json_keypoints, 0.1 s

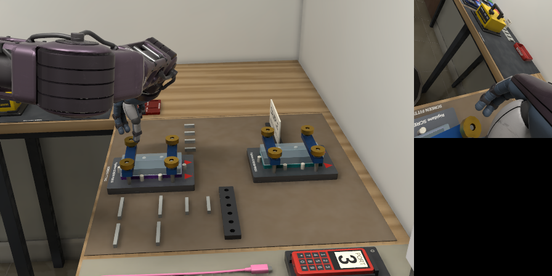R 406 -110 80, 0 0 -100, -21 98 0, 35, tips 12 16 105, 20 63 106, 6 63 105, -8 33 55, -18 33 50. Base. Camera 191 -968 537, 36 80 -48, 91 -42 -2
{"arm": {"points": [406.8, -109.8, 200.2, 412.2, -136.7, 80.2, 400.7, -82.8, 80.2], "thumb": [12.4, 15.6, 104.7], "index": [19.9, 63.1, 105.6], "middle": [5.7, 63.4, 105.1], "ring": [-8.2, 33.5, 55.2], "little": [-17.5, 32.7, 49.8]}, "base": [0.0, 0.0, 0.000]}

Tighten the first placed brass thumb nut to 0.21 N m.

{"arm": {"points": [407.5, -109.8, 194.8, 413.0, -136.5, 74.8, 401.1, -82.7, 74.9], "thumb": [12.3, 15.6, 104.7], "index": [19.9, 63.2, 105.6], "ring": [-8.2, 33.5, 54.4], "little": [-17.3, 32.6, 49.9]}, "base": [0.2, 0.0, 0.000]}
